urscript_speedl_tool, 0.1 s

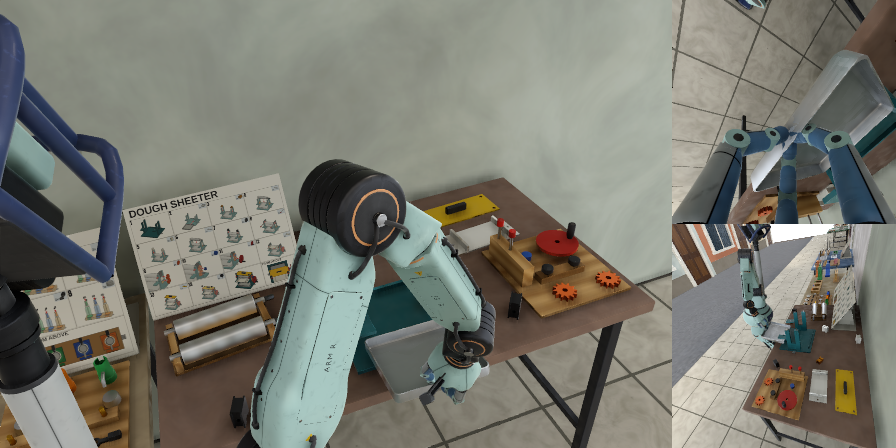R 131 888 691, -10 95 30, -28 -31 91, 3, tips 0 -3 142, 6 11 143, -7 11 143. Base. Camera 978, -5 57 82, 100 10 0

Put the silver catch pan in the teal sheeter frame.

speedl(in_tool([-0.006, 0.022, 0.006, 0.00, 0.00, 0.00]), a=5)
rq_move(235)
set_thumb([0.000, 0.000, 0.000])
set_index([0.000, 0.000, 0.000])
set_middle([0.000, 0.000, 0.000])
set_base([0.000, 0.000, 0.00])
